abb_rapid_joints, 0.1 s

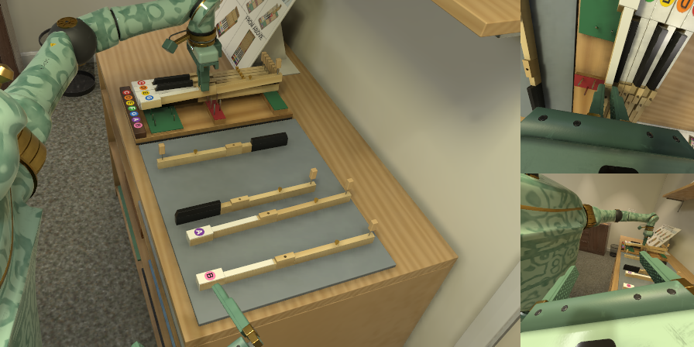R joints 58 36 -27 117 -73 87 -95, 395 -62 241, -41 91 -7, 83 41 38, 110. L joints 133 82 -113 62 -125 112 138, 454 678 99, 6 0 -100, -26 96 -1, 11. Torso joints 185. Base. Camera 399 -382 814, 16 71 -69, 99 -12 10
T_ROB_R: MoveAbsJ [58.0,35.6,-27.1,117.4,-72.7,86.7,-94.6], vmax, fine, tool0;
T_ROB_R: g_MoveTo 110.0;
T_ROB_L: MoveAbsJ [133.1,82.5,-113.0,62.3,-124.6,112.3,137.9], vmax, fine, tool0;
T_ROB_L: g_MoveTo 11.3;
Set_torso [184.6];
Set_base [0.0,0.0,0.0];

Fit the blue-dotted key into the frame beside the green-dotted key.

T_ROB_L: MoveAbsJ [132.3,82.2,-113.2,62.1,-124.0,111.5,137.9], vmax, fine, tool0;
T_ROB_L: g_MoveTo 0.1;
Set_base [-0.1,0.0,0.0];
